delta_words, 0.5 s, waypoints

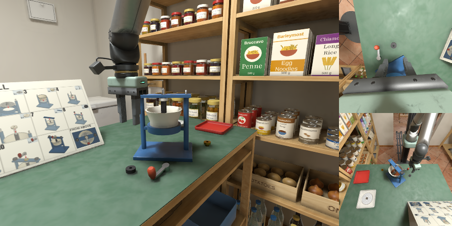R -118 133 507, 0 100 -1, -84 0 54, 42. Base. Camera 292, 0 22 97, 100 2 0

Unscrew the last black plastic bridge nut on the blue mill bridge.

R right 7 up 78 away 43 cw 49 tipright 1 B500500500
